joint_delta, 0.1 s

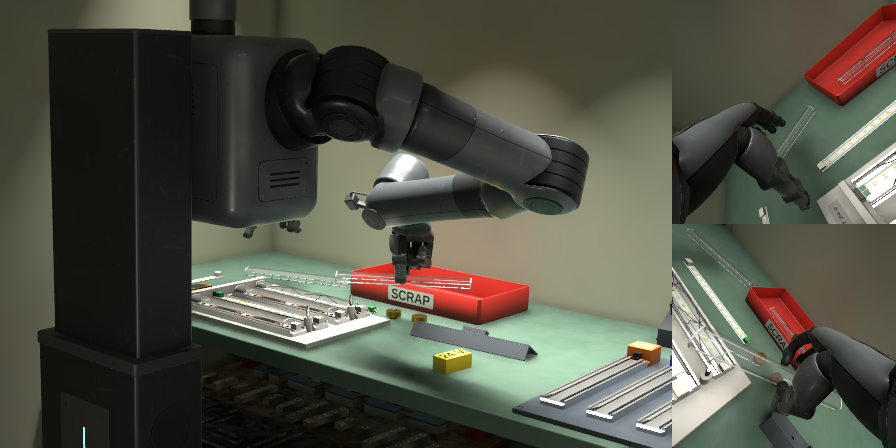R joints 54 50 -81 121 24 -64 74, 502 -9 944, 0 0 -100, 93 37 1, 13, tips 17 26 108, 26 65 109, 6 45 64, -14 43 57. L joints 4 30 6 116 32 -82 4, 540 362 986, 1 -1 -100, -99 11 -1, 96, tips 17 13 122, 29 -106 123, 6 -107 125, -18 -107 121. Torso joints 737. Base. Camera -889 -1035 1331, 75 64 -16, 65 -76 2

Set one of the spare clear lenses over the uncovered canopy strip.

R505387474498449351619487t501506497i500492496m500500500r500500500 L500500501500501499500500t500500500m500500500 B500500500
